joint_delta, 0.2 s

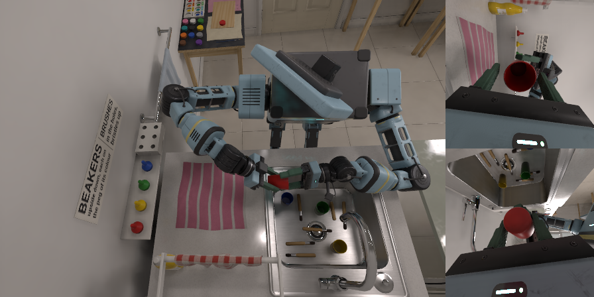R joints -7 121 51 118 150 -46 121, 446 -151 1114, 13 76 -64, -99 2 -17, 50. L joints 98 23 -64 121 49 -31 108, 445 -123 1116, 25 -97 -4, -17 -9 98, 80. Torso joints 376. Base. Camera 743 -216 1975, -44 -14 -89, -9 99 -11

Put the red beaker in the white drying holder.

R499501500498502498500497 L500500500500501500499500 B500500500
